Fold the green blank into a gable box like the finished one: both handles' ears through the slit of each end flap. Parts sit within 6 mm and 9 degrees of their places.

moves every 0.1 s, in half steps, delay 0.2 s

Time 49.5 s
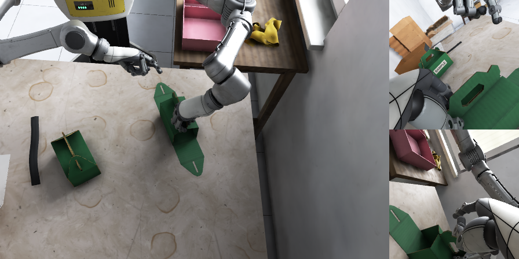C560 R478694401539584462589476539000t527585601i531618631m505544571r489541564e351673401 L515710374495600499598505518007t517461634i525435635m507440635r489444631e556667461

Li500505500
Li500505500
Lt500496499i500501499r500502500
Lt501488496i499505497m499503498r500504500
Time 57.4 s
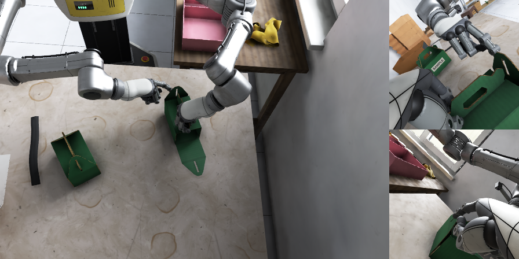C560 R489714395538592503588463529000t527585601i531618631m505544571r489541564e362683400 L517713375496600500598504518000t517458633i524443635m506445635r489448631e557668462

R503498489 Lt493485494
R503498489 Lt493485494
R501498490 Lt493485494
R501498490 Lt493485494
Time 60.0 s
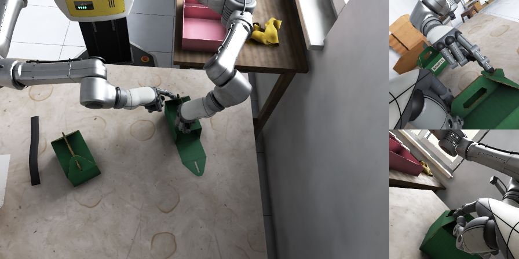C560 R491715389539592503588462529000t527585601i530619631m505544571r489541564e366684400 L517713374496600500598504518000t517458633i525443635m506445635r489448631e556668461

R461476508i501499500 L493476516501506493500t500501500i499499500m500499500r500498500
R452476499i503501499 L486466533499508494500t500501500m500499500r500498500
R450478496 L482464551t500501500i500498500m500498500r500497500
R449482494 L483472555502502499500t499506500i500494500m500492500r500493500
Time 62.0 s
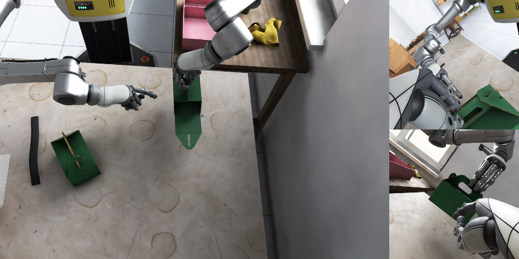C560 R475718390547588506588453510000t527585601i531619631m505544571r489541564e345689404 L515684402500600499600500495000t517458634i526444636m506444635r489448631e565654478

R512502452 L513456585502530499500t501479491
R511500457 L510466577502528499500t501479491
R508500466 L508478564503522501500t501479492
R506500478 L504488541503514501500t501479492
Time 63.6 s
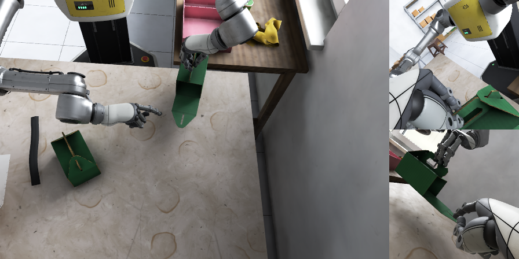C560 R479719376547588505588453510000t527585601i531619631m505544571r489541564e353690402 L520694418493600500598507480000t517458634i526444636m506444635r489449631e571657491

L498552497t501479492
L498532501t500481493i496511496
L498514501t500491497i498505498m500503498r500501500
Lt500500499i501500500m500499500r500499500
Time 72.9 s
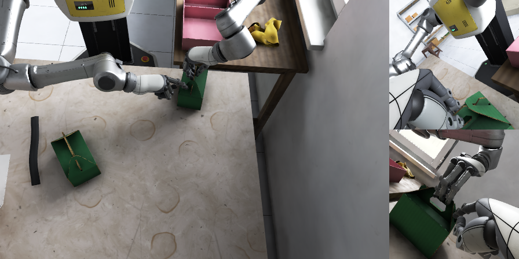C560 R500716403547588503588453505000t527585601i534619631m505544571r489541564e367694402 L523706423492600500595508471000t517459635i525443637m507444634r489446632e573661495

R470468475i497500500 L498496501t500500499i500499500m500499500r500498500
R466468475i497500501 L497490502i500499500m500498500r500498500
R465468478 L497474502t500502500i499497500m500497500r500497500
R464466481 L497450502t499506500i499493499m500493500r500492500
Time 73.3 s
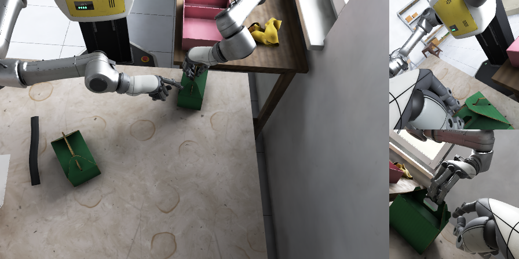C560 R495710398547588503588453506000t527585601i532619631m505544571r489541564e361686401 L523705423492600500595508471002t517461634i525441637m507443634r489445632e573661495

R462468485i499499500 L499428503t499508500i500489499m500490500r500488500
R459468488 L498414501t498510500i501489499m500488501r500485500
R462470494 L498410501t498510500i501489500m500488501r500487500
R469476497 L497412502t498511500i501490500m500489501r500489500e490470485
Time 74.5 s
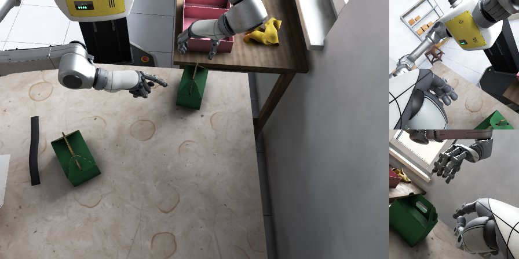C560 R482701393547588503588453506000t527585601i531618631m505544571r489541564e350677401 L523679423492600500595508471076t511496634i525403636m506404636r489402631e571651492

Lt498511499i500489500m500489500r500490500
Li500491499m500491500r500491500
Li500496499
hold
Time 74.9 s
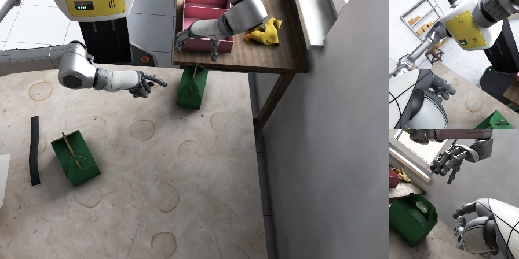C560 R482701393547588503588453506000t527585601i531618631m505544571r489541564e350677401 L523679423492600500595508471102t509509633i525390635m506391636r489391631e571651492

hold
hold
hold
hold
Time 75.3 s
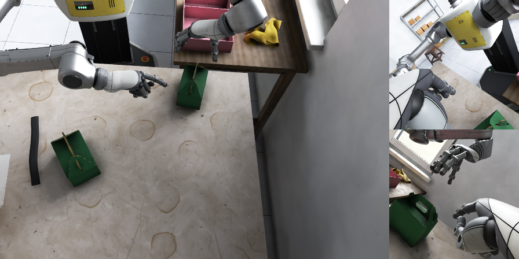C560 R482701393547588503588453506000t527585601i531618631m505544571r489541564e350677401 L523679423492600500595508471104t509510633i525391636m506388636r489387631e571651492

hold
hold
hold
hold
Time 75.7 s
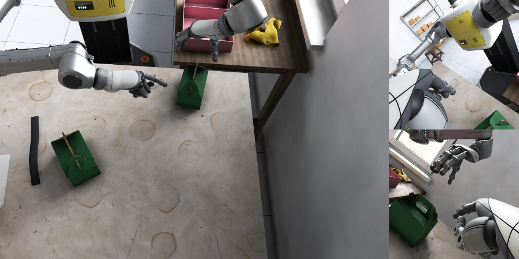C560 R482701393547588503588453506000t527585601i531618631m505544571r489541564e350677401 L523679423492600500595508471104t509510633i525392636m507388636r489387631e571651492

hold
hold
hold
hold
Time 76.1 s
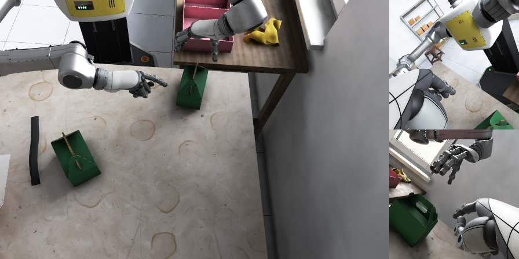C560 R482701393547588503588453506000t527585601i531618631m505544571r489541564e350677401 L523679423492600500595508471104t509510633i525392636m507388636r489387631e571651492

done
